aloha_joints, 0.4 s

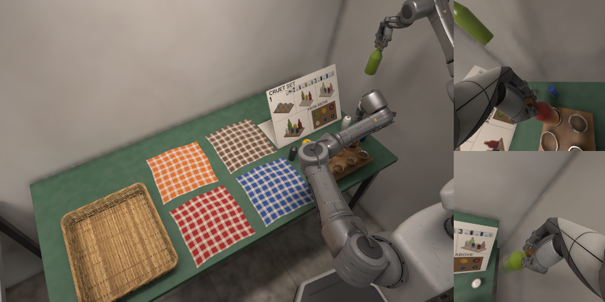R joints 96 51 -44 34 -124 87 -162, 822 -395 442, -3 1 -100, 93 -36 -4, 13, tips 16 33 134, 25 63 135, 6 63 135, -11 58 131. L joints 82 3 -63 76 50 -72 46, 646 -272 188, -1 0 -100, -75 66 1, 13, tips 15 -31 134, 25 -60 136, 6 -59 136, -11 -53 131. Torso joints 689. Base. Camera -28 629 1165, 59 -21 -78, -36 -93 -1
[1.434, 0.052, -1.091, 1.328, 0.871, -1.261, 0.799, 0.12, 0.015, -0.031, 0.134, 0.025, -0.060, 0.136, 0.006, -0.059, 0.136, -0.011, -0.053, 0.131, 1.667, 0.898, -0.767, 0.592, -2.169, 1.523, -2.820, 0.13, 0.016, 0.033, 0.134, 0.025, 0.063, 0.135, 0.006, 0.063, 0.135, -0.011, 0.058, 0.131, 0.689, 0.000, 0.000, 0.000]

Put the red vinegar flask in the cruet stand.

[1.417, 0.048, -1.101, 1.327, 0.850, -1.247, 0.804, 0.00, 0.016, -0.053, 0.127, 0.022, -0.044, 0.130, 0.006, -0.053, 0.133, -0.011, -0.053, 0.131, 1.668, 0.899, -0.767, 0.592, -2.169, 1.525, -2.820, 0.01, 0.010, 0.052, 0.128, 0.023, 0.051, 0.131, 0.006, 0.055, 0.131, -0.011, 0.058, 0.131, 0.689, 0.000, 0.000, 0.000]
